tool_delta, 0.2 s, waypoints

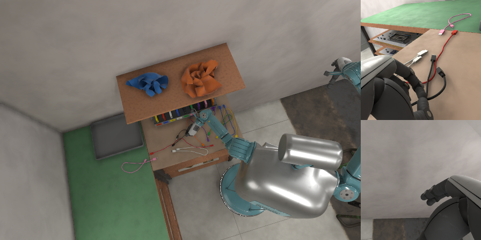R 597 999 543, 0 100 0, 39 0 92, 96, tips 15 -12 123, 21 106 124, 4 106 125. L -99 1630 480, -48 87 15, 30 0 95, 0, tips 18 -39 106, 21 -51 108, 6 -43 65. Base. Camera 1653, -9 94 33, 100 9 0

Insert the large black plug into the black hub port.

R500500500 L492506516496501506500t500492496i500508495m500499498 B500500500
